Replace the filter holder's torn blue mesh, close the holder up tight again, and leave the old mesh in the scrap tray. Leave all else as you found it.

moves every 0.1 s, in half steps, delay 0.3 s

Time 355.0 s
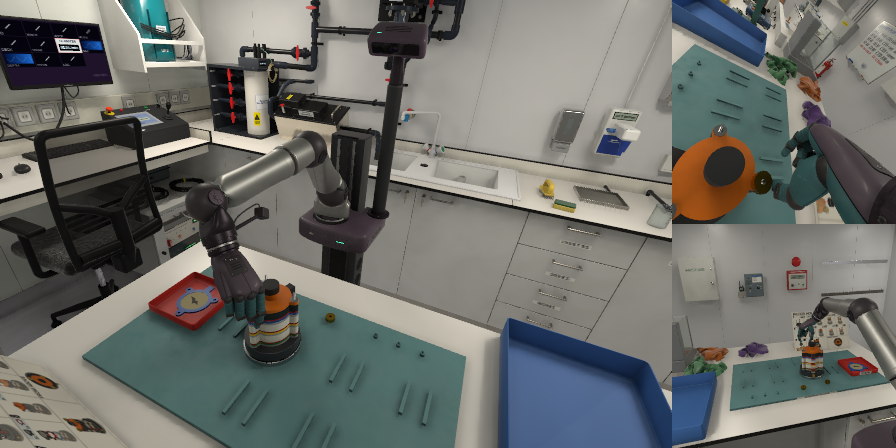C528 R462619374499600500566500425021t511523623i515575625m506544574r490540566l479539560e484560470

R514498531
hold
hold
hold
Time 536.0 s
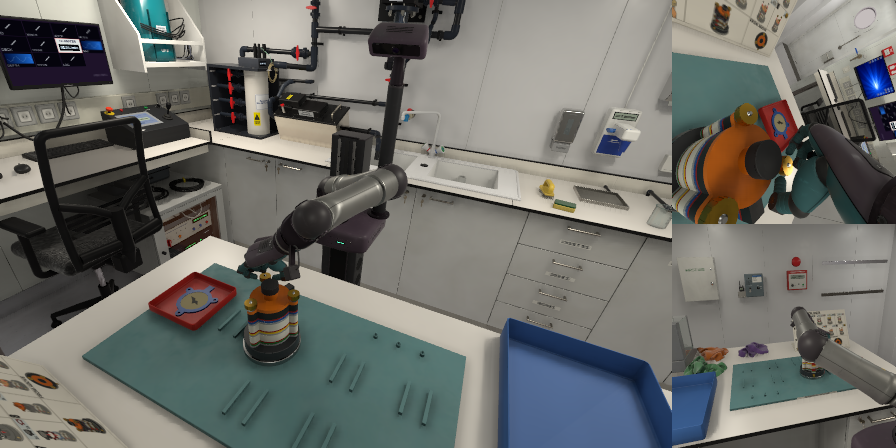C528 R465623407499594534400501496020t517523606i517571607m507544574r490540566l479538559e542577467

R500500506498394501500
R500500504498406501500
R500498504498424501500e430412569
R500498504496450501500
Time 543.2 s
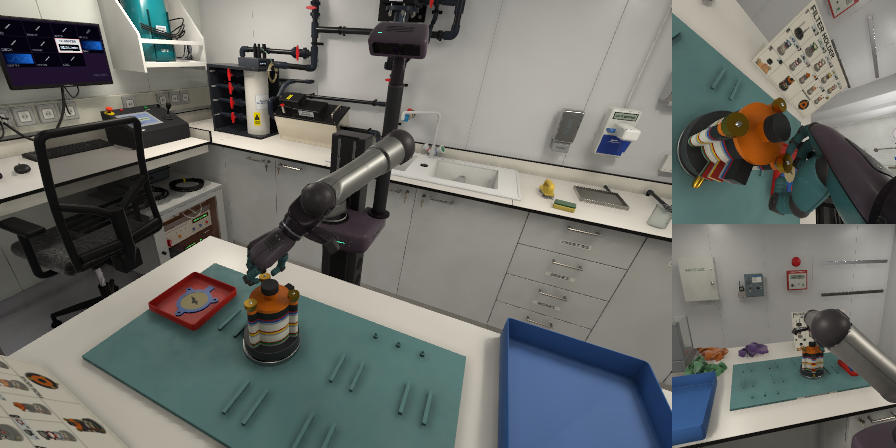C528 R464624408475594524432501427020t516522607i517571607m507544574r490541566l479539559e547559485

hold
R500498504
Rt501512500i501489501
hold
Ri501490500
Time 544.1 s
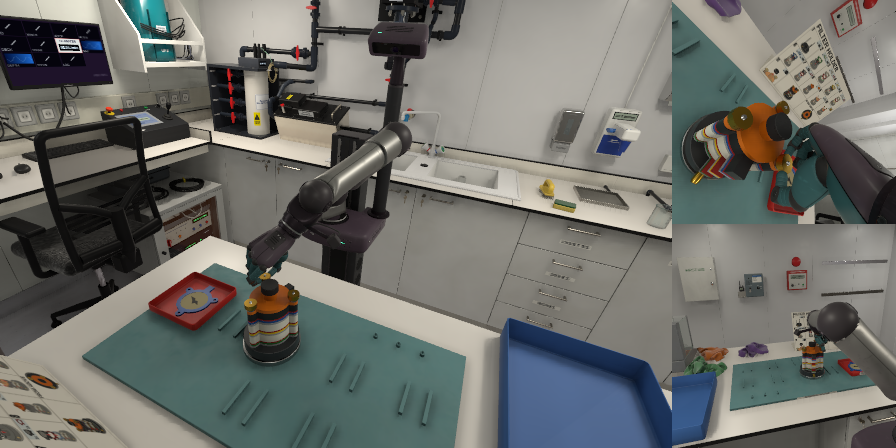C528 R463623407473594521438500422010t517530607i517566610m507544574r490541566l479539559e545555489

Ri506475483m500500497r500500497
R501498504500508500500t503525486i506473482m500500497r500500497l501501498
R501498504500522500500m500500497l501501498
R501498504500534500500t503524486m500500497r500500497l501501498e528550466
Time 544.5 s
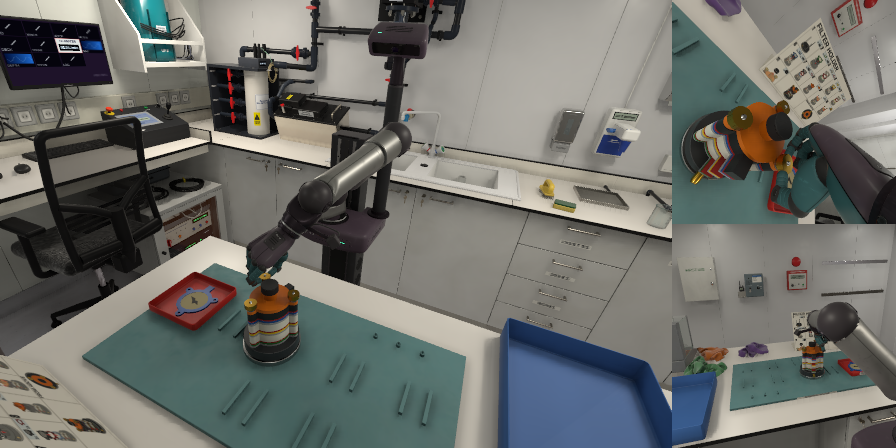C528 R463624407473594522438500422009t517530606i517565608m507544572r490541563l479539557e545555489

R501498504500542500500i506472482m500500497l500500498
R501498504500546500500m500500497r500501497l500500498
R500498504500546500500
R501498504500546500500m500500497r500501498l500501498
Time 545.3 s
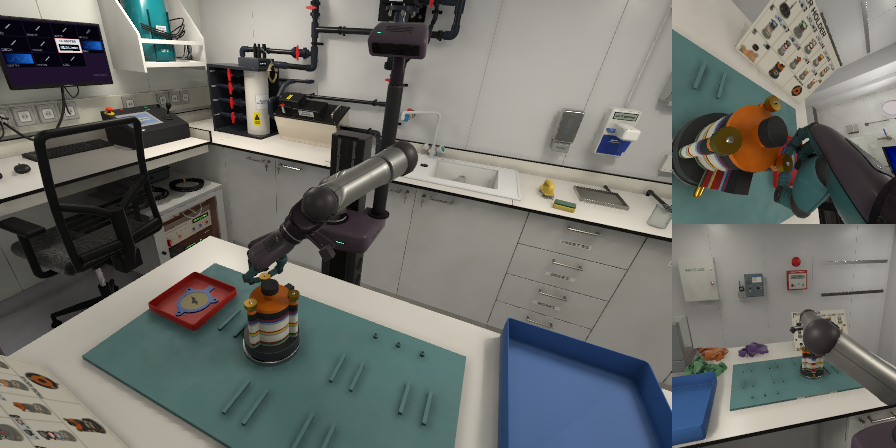C528 R464624408482594529415500447008t514531606i518565608m507544565r490541557l479541552e549567480

Rt509523485i505476485
hold
hold
Rt507517490i503481490
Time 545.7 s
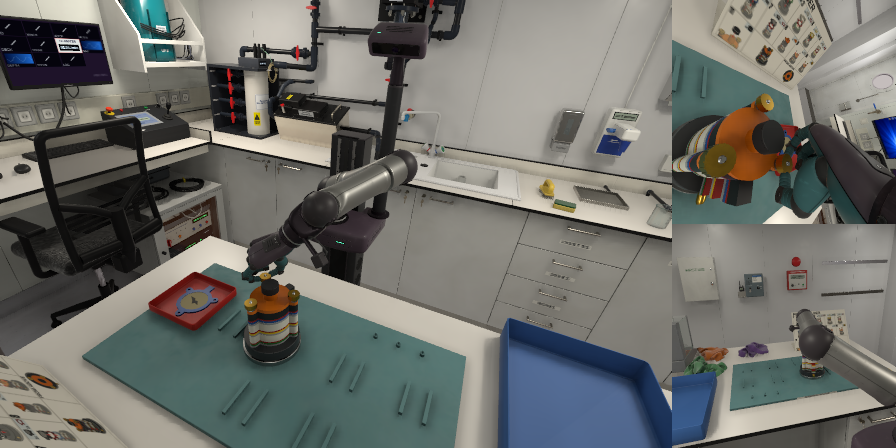C528 R464624408487594532408500462007t513531606i519563607m507545563r490542556l478542551e549571476

Rt502506497i501493497
Rt500499500i500501500
Rt499497500i498502500
Rt500495499i499503499
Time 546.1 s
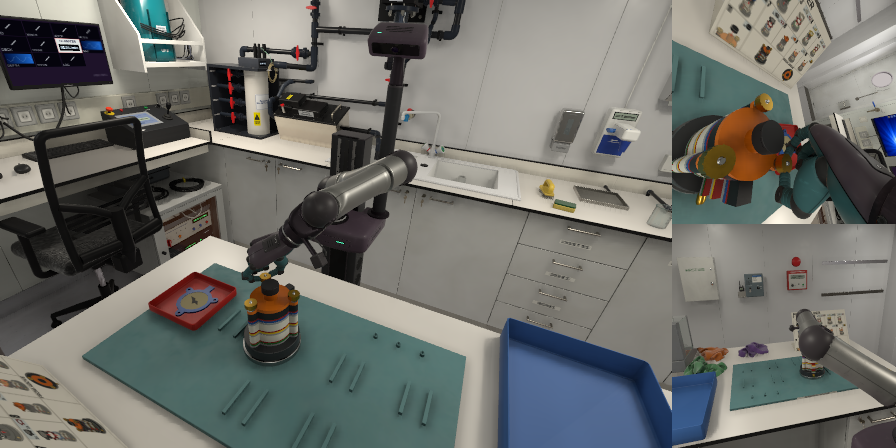C528 R464624408487594532407500463008t513531607i519563607m507545563r490542556l478542551e549571475

Rt503491499i499506499m500499505r500500503l500498503
Rt504492500i499507500m500499506r500499504l500499503
Rt504496500i499505500m500501507r500500505l501498506
Ri499501500m500500506r500500504l500500504
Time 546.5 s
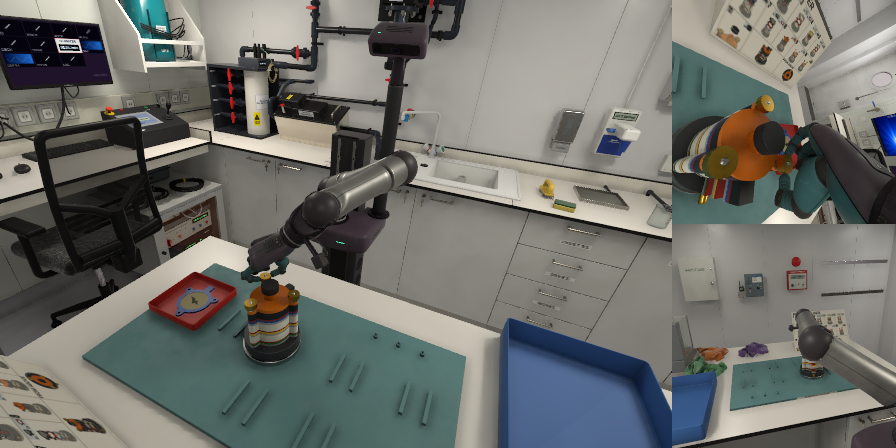C528 R464624408487594532407500463014t512527606i518567607m507545563r490542556l478542551e549571475

Rt501501500i500499500m500500505r499500504l500500503
Rm499499504l500500502
hold
Rm500500501r500500501
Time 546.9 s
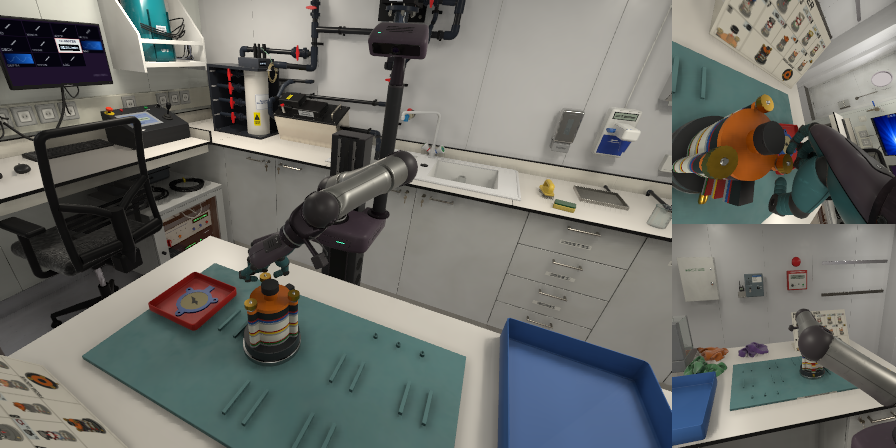C528 R464624408487594532407500463022t516522606i517573607m507544571r490542562l478540557e549572475

Rr500499501l501500501
R499496503
R499482503r500499501l500499501
R499460503r500499501l500499501
R498428505
R498406507t500497500i499503500
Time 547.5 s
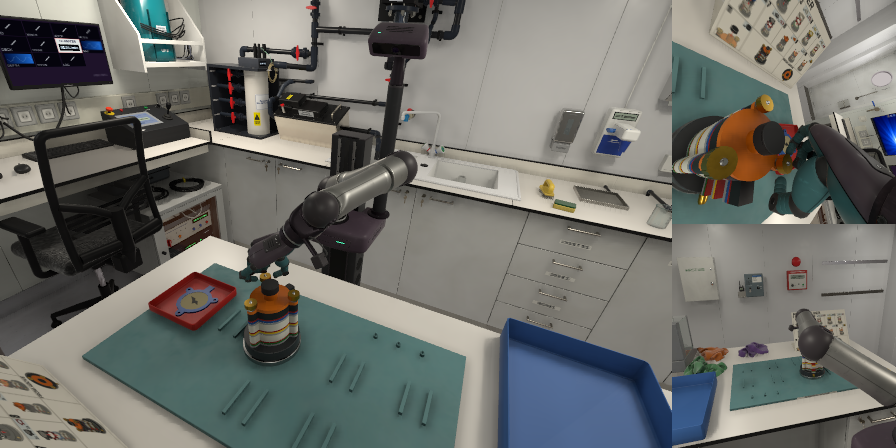C528 R464623408487594532407500463021t516522606i517572607m506544574r490541565l479540559e549572475

R502408512
R504426518t500496500i499505500e495478515
R504448522t500496500
R507462523t499494503i499505503
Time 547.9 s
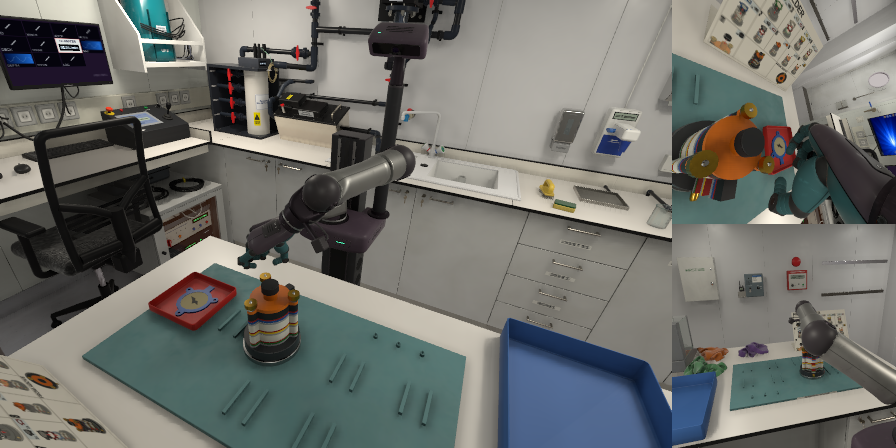C528 R464612408487594532407500463023t516521606i516573607m506544574r490540566l478539560e547568477

R505472524i499504503
R505476526t499496504i499504505
R505478526t500496505i500504505
R505476526t500496506i500505507
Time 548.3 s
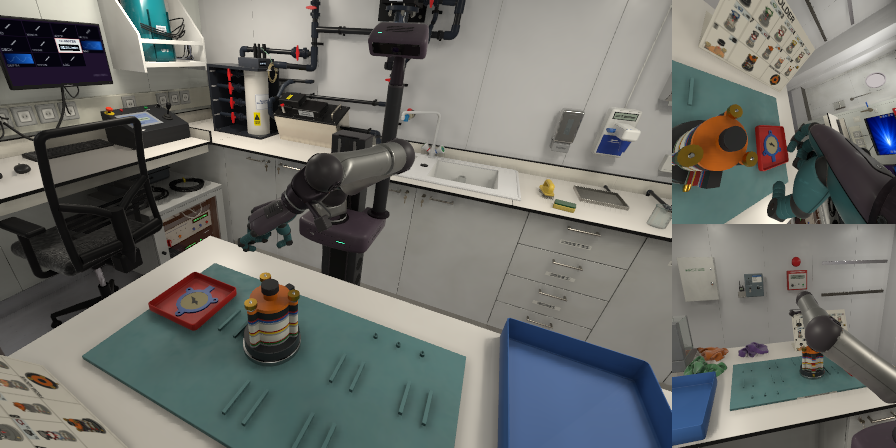C528 R465604411487594532407500463031t516515608i516579609m506544574r490540566l478539560e546564479

R505476526t500495508i500504507
R507478525i500503505
R505478526t500495508i500504507
R505478526t500497505
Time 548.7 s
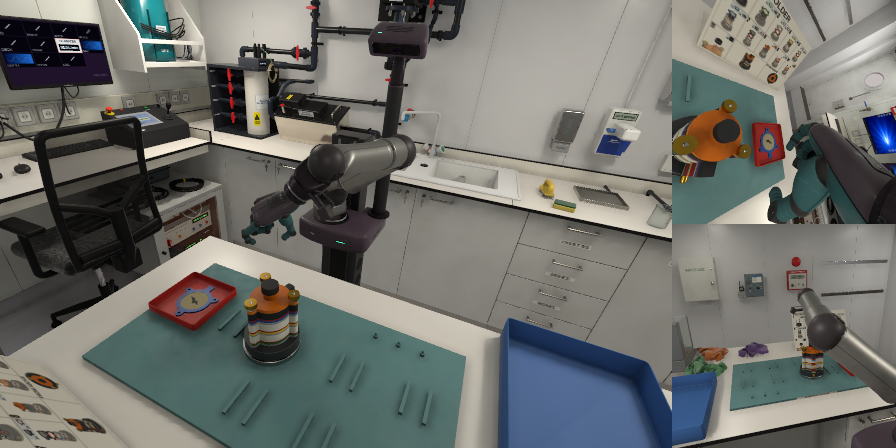C528 R466600415487594532407500463039t515510614i515585617m506544574r490540566l478539560e548562483

R505478526t503495504i500504504
R505478526t500497502i500504502
R507476525t499494501i500505501
R505476526t500495500
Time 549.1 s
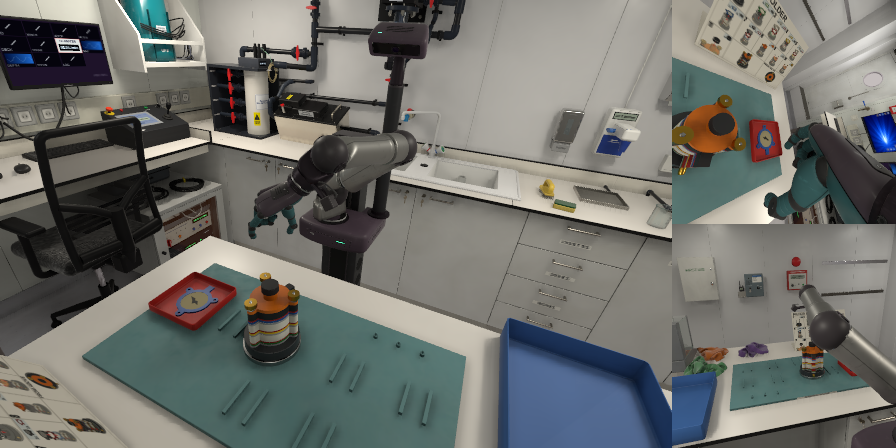C528 R468597418487594532407500463048t515504623i515590624m506544574r490540566l478539560e549560486

R505478526t499494500i500504500
R505478526t499493500i500506499
R505478526t499495500
R507476525t500495499i500505499
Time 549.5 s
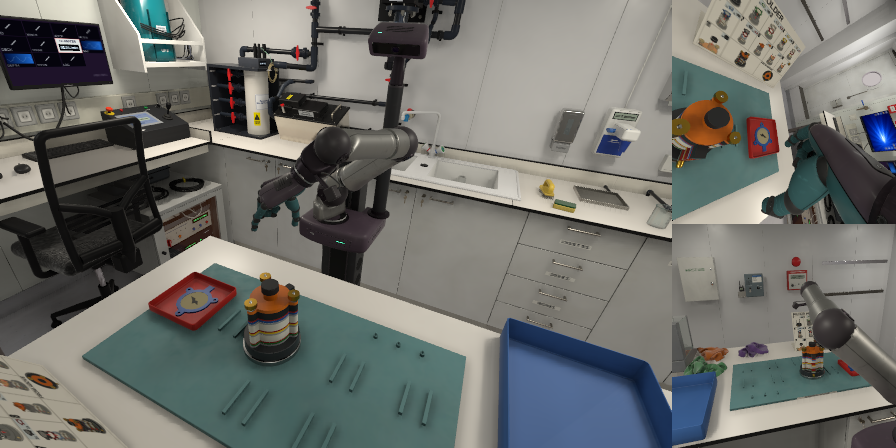C528 R469593422487594532407500463056t516498624i515596626m506544574r490540566l478539560e550558490

R505476526
R505478524t500496499i500504499
R504480522t500497499
R503484520
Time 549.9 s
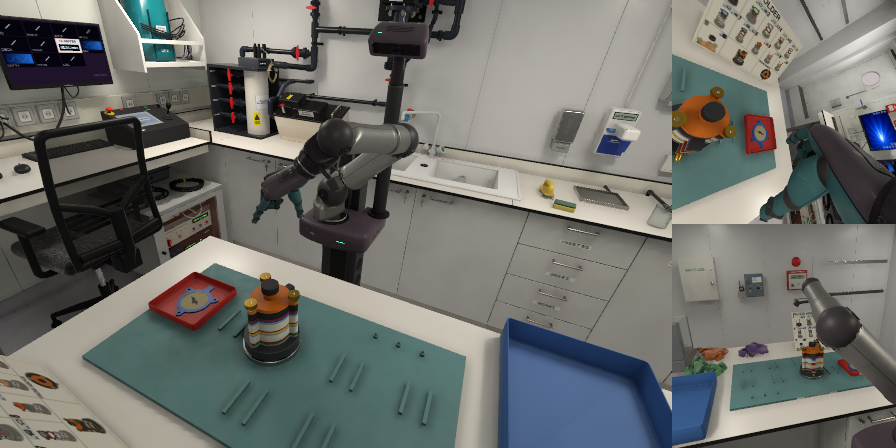C528 R470589426487594532407500463067t515491624i515603625m506544574r490540566l478539560e551556493

R503488514
hold
R500496504
hold
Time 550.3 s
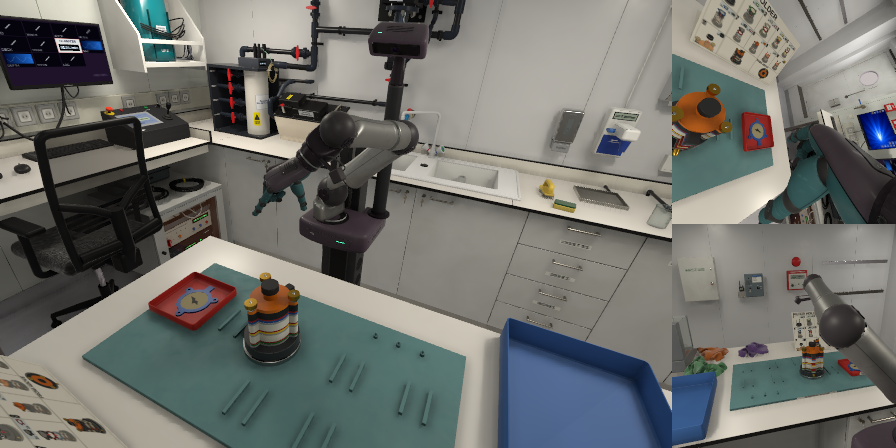C528 R471586429487594532407500463071t515488623i515606624m506544574r490540566l478539560e551555496

hold
hold
hold
hold
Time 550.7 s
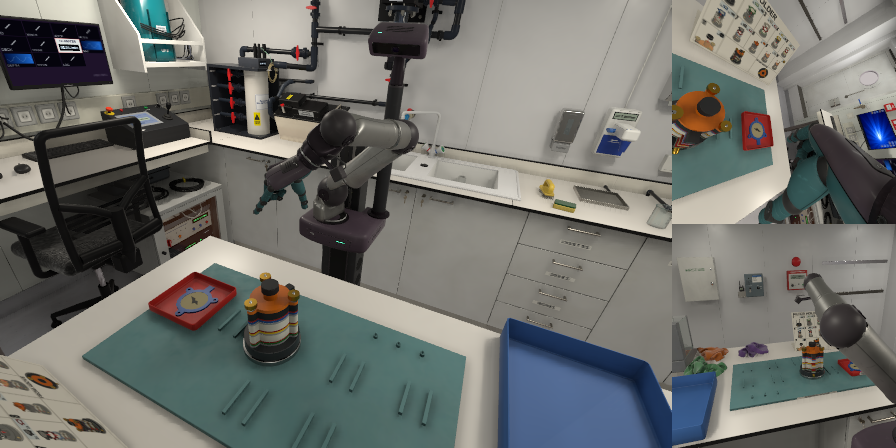C528 R471586429487594532407500463072t515488623i515606624m506544574r490540566l478539560e551554497

hold
hold
hold
hold
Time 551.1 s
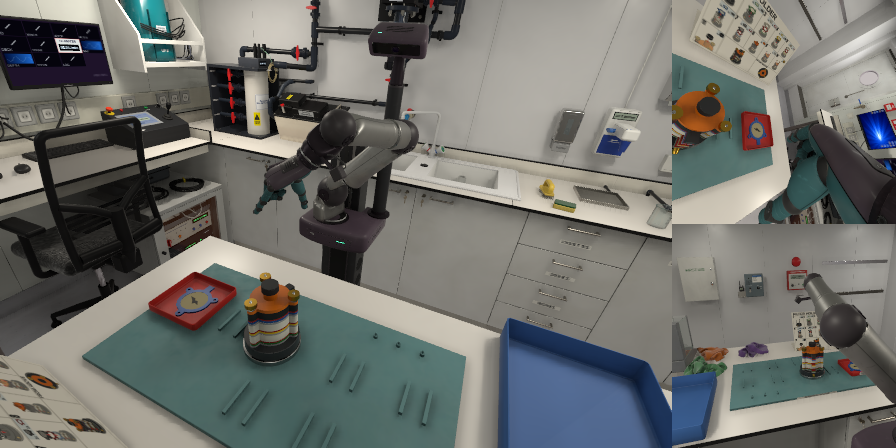C528 R471586429487594532407500463072t515488623i515606624m506544574r490540566l478539560e551554497

hold
hold
hold
hold
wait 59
done
